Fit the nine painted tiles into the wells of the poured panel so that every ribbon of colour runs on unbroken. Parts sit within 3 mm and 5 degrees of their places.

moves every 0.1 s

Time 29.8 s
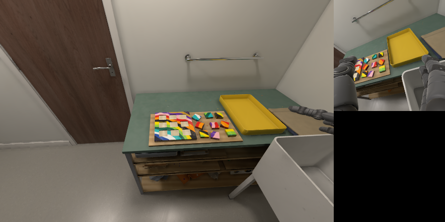C539 R638580336486547587590542491152t500408677i515590678m485590678e664499160 E502539

R499499500
E490500
E466500
E433501
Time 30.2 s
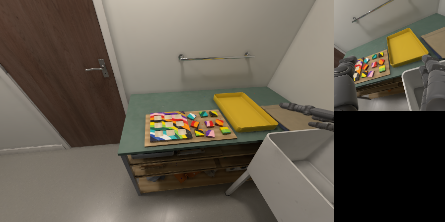C539 R633580342482547586590542495152t500408677i515590678m485590678e667499168 E500539

E402501
E382502
E379502
E393502
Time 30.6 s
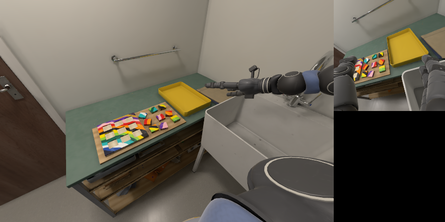C540 R559580394441547566581542541152t500408677i515590678m485590678e675499260 E470540

E423501
hold
hold
hold
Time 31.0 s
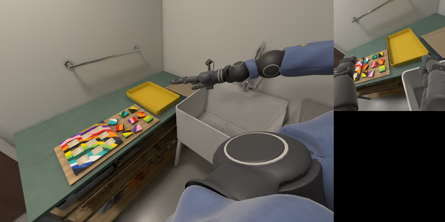C540 R525580403429547553571542557152t500408677i515590678m485590678e665499295 E458540

hold
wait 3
R498499500t500507500i500493500m500493500
R496499500t500512500i500488500m500488500
R491501502t500511500i500489500m500489500
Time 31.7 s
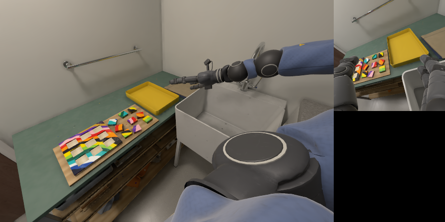C540 R523580403429547553571542557146t500415677i515583679m485583679e665499296 E458540

R485503505499501500500t500509499i500490499m500490499
R476505510497501500500t500507499i500490499m500490499
R467506512496501499500t500506500i500489500m500489500
R459508514496502499500t500506500i500488500m500488500
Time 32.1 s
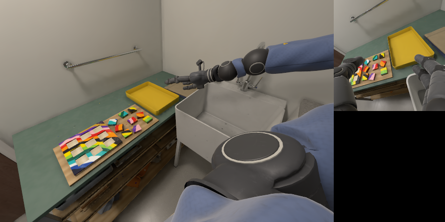C540 R514582407430550551571544554122t500426677i515570678m485570678e662501311 E458540

R455509515496502498500t500507500i500488500m500488500
R456508512495502497500t500508500i500488500m500488500
R459507509495502497500t500508500i500488500m500488500
R464505507496502497500t500508500i500488500m500488500
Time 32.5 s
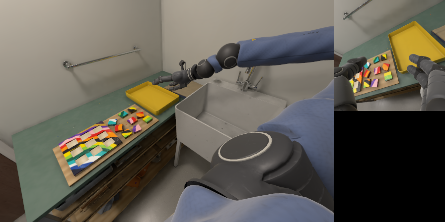C540 R495587413433556549574546549099t500434677i515556678m485556678e654512340 E458540

R472504504497501498500t500509500i500488500m500488500
R479502501497501498500t500509500i500488500m500488500
R482501500497501498500t500510500i500495500m500495500
R481502501497501498500t500509500i500495500m500495500
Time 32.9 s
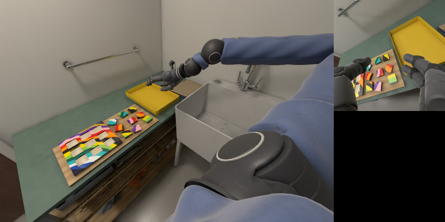C540 R485589415436561547577546545075t500445677i515543678m485543678e646526356 E458540

R480503501498501498500t500511500i500496500m500496500e482545532
R482503501498501498500t500512500e480552531
R487502500498501498500t500502500i500497500m500497500e479558528
R490500499499501498500t500501500i500499500m500499500e477559523
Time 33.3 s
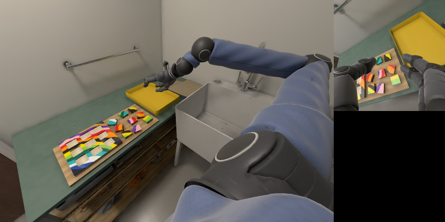C540 R478591415438564545578545543060t500457677i515539678m485539678e638551370 E458540

R490499498499501498500t500502500i500498500m500498500e475553522
R489500498499501498500t500508499i500496499m500496499e475542519
R488500498499501498500t500501500i500500499m500500499e476531517
R489500499499501498500t500501500i500501500m500501500
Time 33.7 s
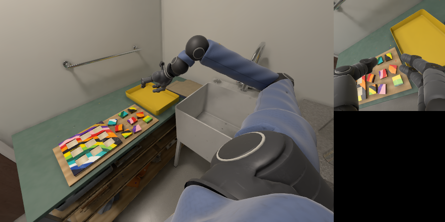C540 R474592415440566545579545541054t500460676i515536677m485536677e626571380 E458540

R490500499499501498500
R490500498498501498500
R490501498
R489501498499500499500
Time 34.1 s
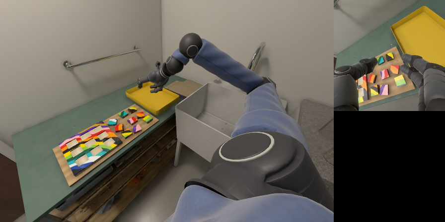C540 R470593415441568543581544540057t500459677i515539678m485539678e616578386 E458540

R490500498499500498500
R488500498498501498500e483502510
R486501498498501498500e488491509
R486502497498501497500e491484509
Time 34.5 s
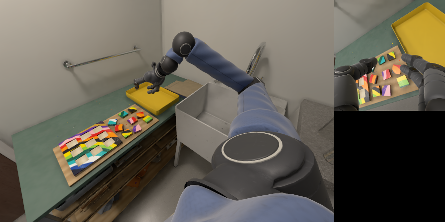C540 R465594415444571542582543538057t500459677i515539678m485539678e607579391 E458540

R486502496497501497500e491480509
R485501497497500497500e490481509
R486501497497500498500e490482507
R486502497497501498500e490484507
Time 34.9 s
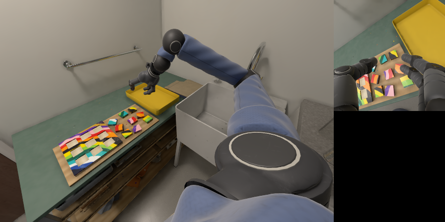C540 R459596415447575539584541535057t500459677i515539678m485539678e601571396 E458540

R486502497498501497500e488484508
R485503496497500497500e486481507
R483503495497501497500e485479508
R483503495497501496500e483480509
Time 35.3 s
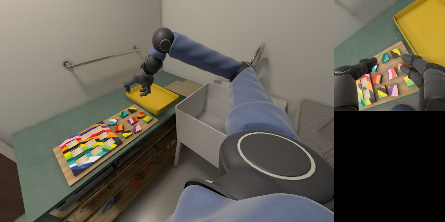C540 R453598414450579537586539533057t500459677i515539678m485539678e593563400 E458540

R483504495496501496500e481480508
R483503494496501496500e481481508
R482504494496501496500
R478507493495501494500
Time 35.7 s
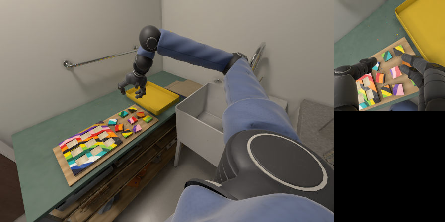C540 R445601412456584532589535528057t500459677i515539678m485539678e582554404 E458540

R474508492494502493500e466467509
R472509490493502492500e461466508
R468514487491502490500e449467507
R465519485490503488500e440468506
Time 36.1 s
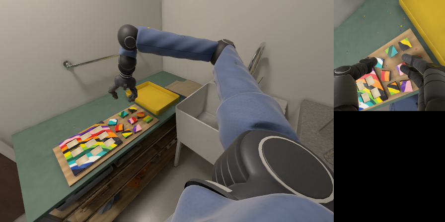C540 R432607408468592523594527522057t500459677i515539678m485539678e562539408 E458540

R464522485489504487500e436465502
R466524484489504487500e437465498
R471527485491503488500e441467494
R475530487492503489500e445469491
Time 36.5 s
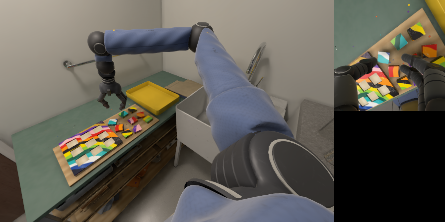C540 R419619402488599509599511514057t500459677i515539678m485539678e534524407 E458540

R481531490493503491500e453476490
R487529493495502494500e463484491
R493524496497501496500e475489493
R497517498498501498500e486498497
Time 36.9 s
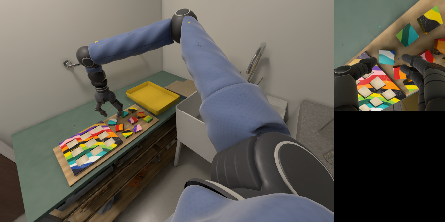C540 R413632399500600501600500510057t500459677i515539678m485539678e517514403 E458540

R499509498e494504500
R500503498
R500500499
hold
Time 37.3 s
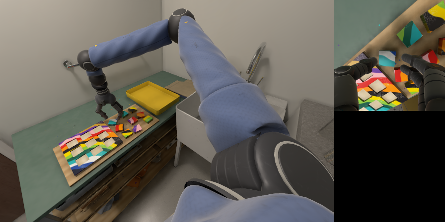C540 R413635399500600500600500509057t500459677i515539678m485539678e515515403 E458540

hold
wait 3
R500497497
hold
hold
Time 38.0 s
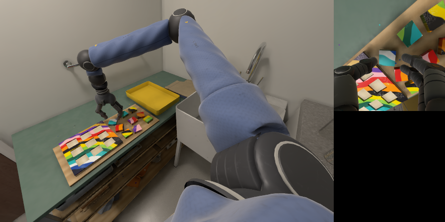C540 R413635398500600500600500509057t500459677i515539678m485539678e515515403 E458540

hold
R499505498
R498510496
R497513496
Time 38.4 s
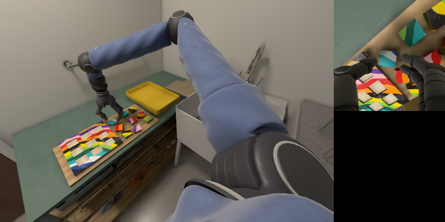C540 R412638398500600500600500509057t500459677i515539678m485539678e514516403 E458540

R498512496
R499512497
R500510498t500504500i500496500m500496500
R500506499t500505500i500495500m500495500
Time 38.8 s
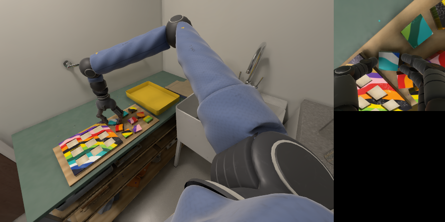C540 R412644397500600500600500509053t500461677i515537678m485537678e513520404 E458540

R500502499t500505500
Rt500505500i500495500m500495500
Rt500501500i500495500m500495500
Rt500502500i500499500m500499500
Rt500506498i500497499m500497499
R500498498t500510497i500495498m500495498
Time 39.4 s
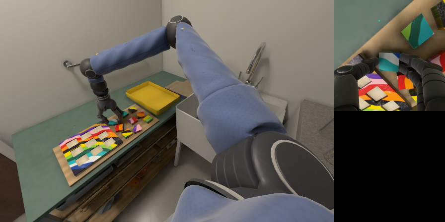C540 R412644397500600500600500509047t500464677i515533678m485533678e513520404 E458540

R500495498t500511497i500493498m500493498
R500490499
R500484498500501500500i500492499m500492499
R499480495500504500500
